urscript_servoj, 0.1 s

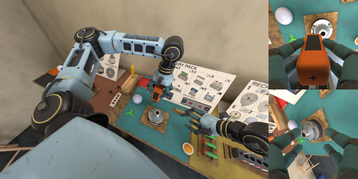R joints 65 55 -76 125 -101 53 -9, 419 -35 174, 17 62 -77, -19 -74 -64, 44, tips 19 -30 131, 19 29 131, -19 30 131, -19 -30 131. L joints 104 48 -94 116 -77 92 -14, 406 149 251, -3 0 -100, 14 -99 -1, 31, tips 20 24 129, 19 -24 130, -19 -25 130, -19 26 130. Torso joints 723. Base. Head 41 50. Camera 111 51 616, 48 42 -77, 66 -75 0
servoj([1.1316, 0.9519, -1.3265, 2.1731, -1.7556, 0.9201, -0.1558]) # right
rq_move(156) # right
set_thumb([0.019, -0.030, 0.131]) # right
set_index([0.019, 0.029, 0.131]) # right
set_middle([-0.019, 0.030, 0.131]) # right
set_ring([-0.019, -0.030, 0.131]) # right
servoj([1.8197, 0.8310, -1.6425, 2.0172, -1.3430, 1.6122, -0.2435]) # left
rq_move(183) # left
set_thumb([0.020, 0.024, 0.129]) # left
set_index([0.019, -0.024, 0.130]) # left
set_middle([-0.019, -0.025, 0.130]) # left
set_ring([-0.019, 0.026, 0.130]) # left
set_torso([0.723])
set_base([0.000, 0.000, 0.0000])
set_head([0.7232, 0.8785])

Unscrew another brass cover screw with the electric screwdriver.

servoj([1.1313, 0.9525, -1.3269, 2.1749, -1.7576, 0.9196, -0.1542]) # right
rq_move(155) # right
set_index([0.019, 0.030, 0.131]) # right
servoj([1.8211, 0.8292, -1.6416, 2.0161, -1.3400, 1.6153, -0.2441]) # left
rq_move(217) # left
set_thumb([0.019, -0.002, 0.119]) # left
set_index([0.021, 0.017, 0.106]) # left
set_middle([-0.019, 0.017, 0.107]) # left
set_ring([-0.019, -0.017, 0.107]) # left
set_base([0.000, 0.000, -0.0002])
set_head([0.7210, 0.8787])
